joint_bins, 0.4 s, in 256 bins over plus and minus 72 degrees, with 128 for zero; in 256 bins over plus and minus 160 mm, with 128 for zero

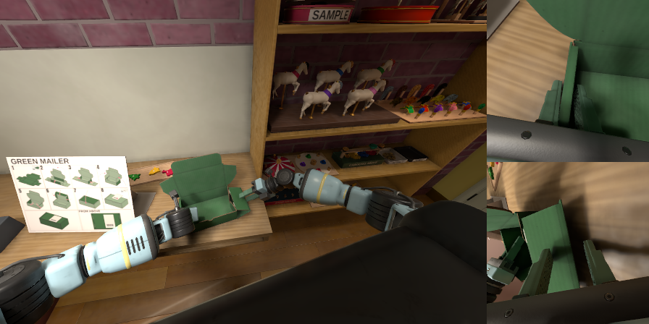R joints 56 42 -67 77 110 -40 8, 526 -167 35, 26 74 -61, 3 -64 -77, 42. L joints 68 22 -92 89 14 -75 79, 540 107 25, 67 13 -73, 0 -98 -18, 18. Torso joints 501. Base. Camera 112 -25 634, 71 -23 -66, -30 -95 0

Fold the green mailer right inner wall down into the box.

133 130 123 137 119 131 142 99 128 128 128 128 128 128 128 37 128 128 128 128
